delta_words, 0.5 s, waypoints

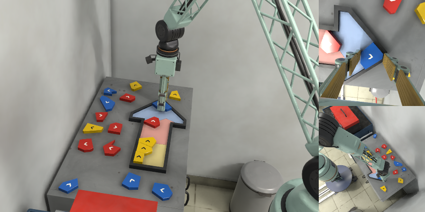R 78 839 1157, 0 100 0, 13 0 99, 71. Base. Camera 886, 5 60 80, 100 -8 0

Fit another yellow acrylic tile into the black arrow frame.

R left 25 up 33 away 38 ccw 10 close 7 B500500500
